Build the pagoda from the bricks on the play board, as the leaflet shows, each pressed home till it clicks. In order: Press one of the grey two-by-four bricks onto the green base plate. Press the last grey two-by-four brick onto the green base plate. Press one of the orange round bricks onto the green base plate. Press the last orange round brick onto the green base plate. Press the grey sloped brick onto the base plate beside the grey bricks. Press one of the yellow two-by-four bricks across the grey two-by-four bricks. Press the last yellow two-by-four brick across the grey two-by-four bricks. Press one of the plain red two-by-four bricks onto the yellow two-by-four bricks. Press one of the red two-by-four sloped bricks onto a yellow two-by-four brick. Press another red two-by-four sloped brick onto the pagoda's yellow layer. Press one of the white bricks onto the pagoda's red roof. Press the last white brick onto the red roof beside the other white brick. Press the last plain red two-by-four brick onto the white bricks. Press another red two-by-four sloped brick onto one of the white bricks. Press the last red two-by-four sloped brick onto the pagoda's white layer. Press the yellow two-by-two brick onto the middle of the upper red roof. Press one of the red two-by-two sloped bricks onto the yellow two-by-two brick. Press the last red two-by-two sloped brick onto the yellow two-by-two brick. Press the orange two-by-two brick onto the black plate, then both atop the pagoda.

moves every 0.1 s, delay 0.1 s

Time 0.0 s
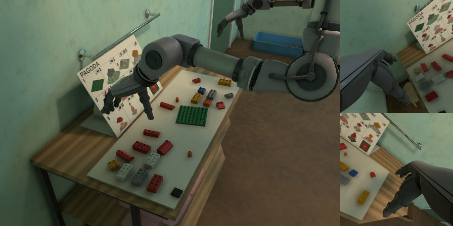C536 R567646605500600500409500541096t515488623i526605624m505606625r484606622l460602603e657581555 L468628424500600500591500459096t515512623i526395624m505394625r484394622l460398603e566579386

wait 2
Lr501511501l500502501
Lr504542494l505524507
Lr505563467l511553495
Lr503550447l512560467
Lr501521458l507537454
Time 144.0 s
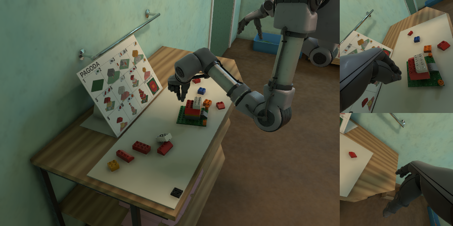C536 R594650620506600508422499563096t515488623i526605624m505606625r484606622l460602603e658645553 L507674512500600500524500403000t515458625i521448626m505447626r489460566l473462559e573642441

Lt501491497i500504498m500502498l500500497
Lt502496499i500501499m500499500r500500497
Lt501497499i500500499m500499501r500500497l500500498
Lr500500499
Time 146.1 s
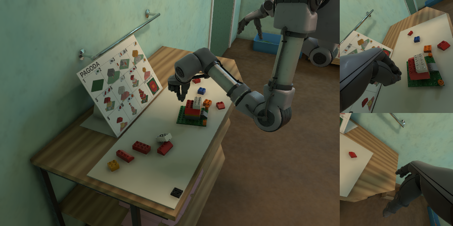C536 R594650620505600508422499563096t515488623i526605624m505606625r484606622l460602603e658645553 L507674512500600500524500403000t514459624i521448626m505449624r489460563l473462557e573642441

Lt500546499i505454497m500506457r500500503l500500502
Lt502533497m500497468l500500503
Lt503521495i502481495
Lt501510497m500498495
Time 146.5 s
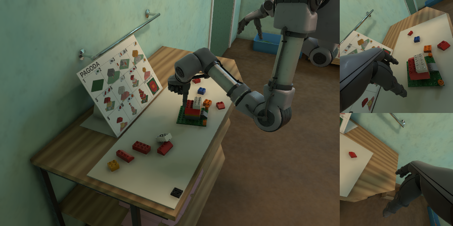C536 R594650620506600508422499563096t515488623i526605624m505606625r484606622l460602603e658645553 L507674512500600500524500403058t513503625i525402627m505459579r489460565l473462559e573642441

Li500496499
Lt500502500
Li500498499
hold
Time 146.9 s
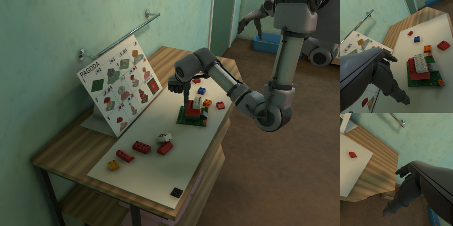C536 R594650620506600508422499563096t515488623i526605624m505606625r484606622l460602603e658645553 L507674512500600500524500403072t514513623i526395625m505457574r489460566l473462560e573642441

L498499499t501497501i500504501
L489497497500503502500t500494502i499507501
L477496493500506505500t500491502i499510501
L462497487500510508500t500490501i499510500
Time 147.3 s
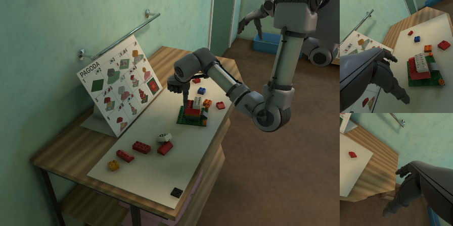C536 R594650621506600508422499563096t515488623i526605624m505606625r484606622l460602603e658645553 L505674511499600500522500402068t515511623i525399625m505457574r489460566l473462560e571642440

L452500481501513511500t500490500i499510500
L448502476502517514500t500491499i499510500
L451504470503520516500t500491500i499511500
L462507462506525519500t500490500i499510500
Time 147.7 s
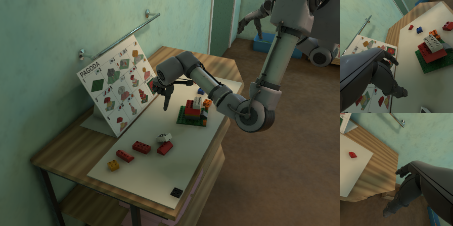C536 R594650620505600508422499563096t515488623i526605624m505606625r484606622l460602603e658645553 L486673504484599503503503400047t515497625i524413626m505457574r489460566l473462560e554634428

L477510454509529522500t500490500i500504500
L501512454510527520500t500499500i500503500
L519513458511524518500t501490499i499513498m500500498r500500499l500500498
L531514465510521514500t500501500i500501500m500499500r500500501l500501500
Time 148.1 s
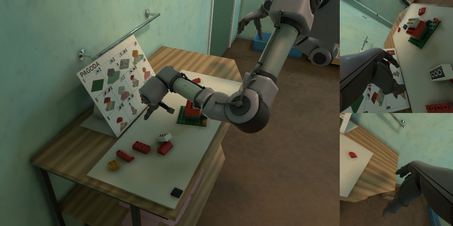C536 R594650620505600508422499563096t515488623i526605624m505606625r484606622l460602603e658645554 L476676488462590523465509407033t515487625i523421626m505457574r489460566l473462560e544614406

L533515471508516510500t500498500r500500501
L530514479507512506500m500500501l500500501
L524514486505508504500
L514511493503505502500
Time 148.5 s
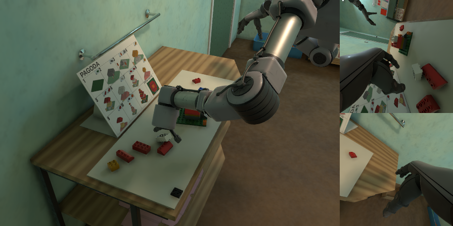C536 R594650620505600508422499563096t515488623i526605624m505606625r484606622l460602603e658645554 L488682476455578543442511419031t515485625i523423626m505456574r489460566l473463560e542597394

hold
L502501500
hold
hold
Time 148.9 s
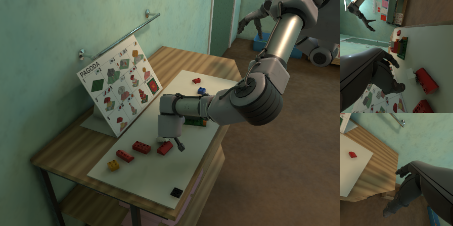C536 R594650620506600508422499563096t515488623i526605624m505606625r484606622l460602603e658645553 L491684475456576547438512422031t515485625i523423626m505456574r489460566l473463560e543598394

hold
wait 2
L497511503
L495520506
L495523509
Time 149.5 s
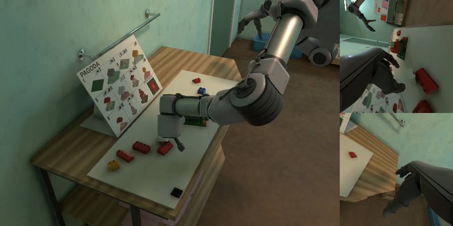C536 R594650620505600508422499563096t515488623i526605624m505606625r484606622l460602603e658645553 L491686475456576547438512422031t515485625i523423626m505456574r489460566l473463560e544600395

L495518507
L495513504
L497508502
L499504501
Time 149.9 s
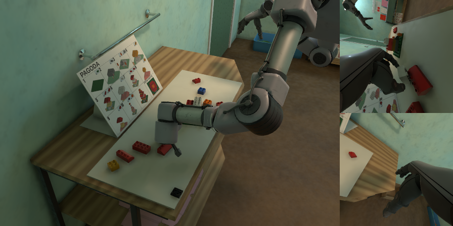C536 R594650620506600508422499563096t515488623i526605624m505606625r484606622l460602603e658645553 L489694478456576547438513422031t515485625i523423626m505456574r489460566l473462560e549612402

hold
hold
Lt500497500i500502500
L500499500499500499500t500494500i500505500
Lt500494500
